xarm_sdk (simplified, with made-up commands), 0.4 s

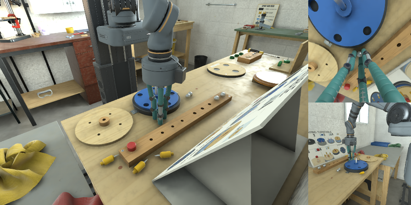R 584 -190 878, -1 0 -100, 12 99 -1, 21. Base. Camera 911 -472 1213, -66 52 -54, 63 77 -3
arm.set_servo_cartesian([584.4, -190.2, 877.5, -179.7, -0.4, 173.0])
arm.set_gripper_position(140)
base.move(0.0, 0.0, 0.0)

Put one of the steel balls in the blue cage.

arm.set_servo_cartesian([584.0, -189.6, 882.0, -179.8, 0.0, 173.5])
arm.set_gripper_position(72)
